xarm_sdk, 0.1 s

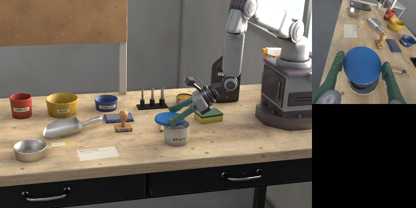R 487 125 99, 79 -23 -56, -28 -96 0, 97. Camera 908 1597 739, -22 -90 -36, -97 23 3
arm.set_servo_cartesian([486.6, 125.1, 99.0, -179.5, -55.7, -16.4])
arm.set_gripper_position(822)

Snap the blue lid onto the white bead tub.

arm.set_servo_cartesian([479.1, 123.7, 98.0, -179.5, -55.7, -16.4])
arm.set_gripper_position(728)
